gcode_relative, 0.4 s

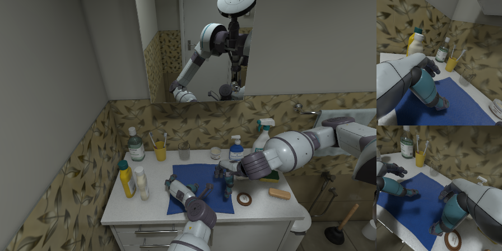R 496 -204 101, 10 16 -98, 85 -53 0, 90, tips 22 3 153, 30 113 154, 6 113 154. L 642 -106 77, 46 -69 -57, -88 -45 -16, 87, tips 21 -4 154, 30 -112 155, 6 -112 155. Camera 170 313 831, 59 -58 -56, -71 -70 -3

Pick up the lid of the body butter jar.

T1 G91 G1 X-66.3 Y-49.1 Z-24.1 A-7.9 B3.0 C-3.4 S89.6
T2 G91 G1 X16.5 Y-92.4 Z-1.0 A-1.2 B4.1 C-10.1 S87.8
